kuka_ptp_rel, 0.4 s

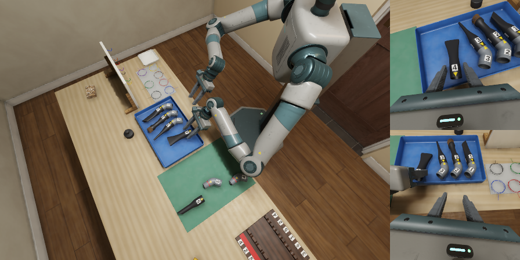R joints 61 10 -86 112 -148 84 70, 546 139 85, 47 33 -82, 49 -87 -7, 51. L joints 23 45 -44 127 11 -99 -101, 555 340 35, 54 30 -79, 49 -87 0, 52. Torso joints 749. Camera 449 768 995, 6 -42 -90, -99 -12 -1

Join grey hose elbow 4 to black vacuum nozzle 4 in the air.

R: PTP_REL {A1 0.02, A2 -5.23, A3 -0.09, A4 -4.80, A5 -0.43, A6 0.40, A7 0.16}
L: PTP_REL {A1 -4.37, A2 9.98, A3 5.86, A4 9.93, A5 6.22, A6 2.51, A7 -0.89}
